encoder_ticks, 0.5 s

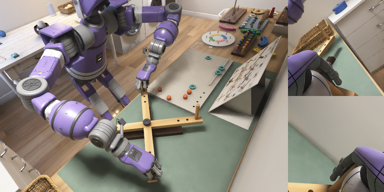R joints 120 58 -105 73 87 -27 10, 680 -356 104, 20 5 -98, 96 17 21, 30, tips 15 24 124, 24 69 126, 6 70 126, -10 40 65. L joints 117 43 -101 122 91 -35 -16, 390 -23 101, 3 -15 -99, 0 99 -15, 32, tips 15 -22 124, 23 -69 126, 7 -69 126, -10 -40 65. Torso joints 387. Base. Camera 876 -542 736, -49 52 -70, 79 61 -10
3412,2704,849,2881,3042,1743,2163,30,15,24,124,24,69,126,6,70,126,-10,40,65,3381,2533,894,3436,3084,1651,1869,32,15,-22,124,23,-69,126,7,-69,126,-10,-40,65,387,0,0,2048

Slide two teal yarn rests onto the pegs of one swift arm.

3474,2719,875,2902,3054,1660,2155,31,15,24,124,24,70,125,6,70,125,-10,40,66,3455,2543,933,3454,3172,1604,1875,31,15,-24,124,23,-69,126,7,-70,125,-10,-40,65,387,0,0,2048
